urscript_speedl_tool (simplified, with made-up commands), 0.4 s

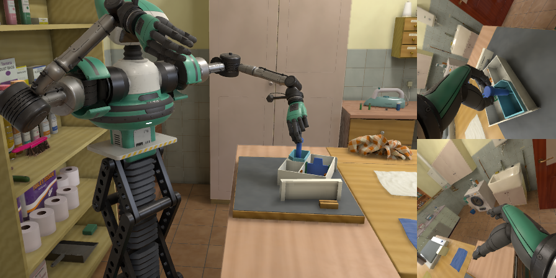R -43 44 901, 92 40 -2, -5 8 -100, 96, tips 15 -12 123, 21 106 124, 4 106 125, -13 107 122, -28 104 102. L 341 428 1411, 31 94 -12, 38 0 93, 25, tips 15 -25 124, 24 -65 125, 7 -65 125, -10 -43 55, -22 -42 51. Base. Camera 596, 0 29 96, 100 1 0

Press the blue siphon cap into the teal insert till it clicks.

right: speedl(in_tool([0.000, 0.000, 0.000, 0.00, 0.00, 0.00]), a=5)
right: rq_move(0)
right: set_thumb([0.000, 0.000, 0.000])
right: set_index([0.000, 0.000, 0.000])
right: set_middle([0.000, 0.000, 0.000])
right: set_ring([0.000, 0.000, 0.000])
right: set_little([0.000, 0.000, 0.000])
left: speedl(in_tool([0.024, -0.003, 0.075, 0.02, 0.00, -0.01]), a=5)
left: rq_move(229)
left: set_thumb([0.000, 0.000, 0.000])
left: set_index([0.000, 0.000, 0.000])
left: set_middle([0.000, 0.000, 0.000])
left: set_ring([0.000, 0.000, 0.000])
left: set_little([0.000, 0.000, 0.000])
set_base([0.000, 0.000, 0.000])
